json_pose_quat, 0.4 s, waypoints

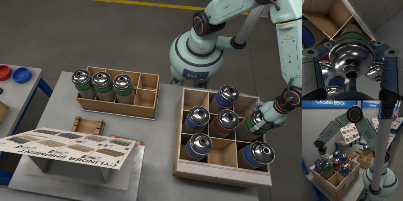R 417 273 312, 0 0 -100, 95 31 0, 90, tips 0 -55 147, 45 26 147, -45 26 147. Base. Camera 792 -156 1083, -47 -7 -88, -16 99 0
{"arm": {"position": [0.417, 0.273, 0.312], "rotation": [0.001, 0.586, 0.810, 0.000], "gripper": 0.090, "thumb": [0.000, -0.055, 0.147], "index": [0.045, 0.026, 0.147], "middle": [-0.045, 0.026, 0.147]}, "base": [0.000, 0.000, 0.000]}

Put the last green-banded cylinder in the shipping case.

{"arm": {"position": [0.415, 0.272, 0.460], "rotation": [0.001, 0.586, 0.810, -0.001], "gripper": 0.075, "thumb": [0.000, -0.034, 0.144], "index": [0.015, 0.009, 0.140], "middle": [-0.015, 0.009, 0.140]}}
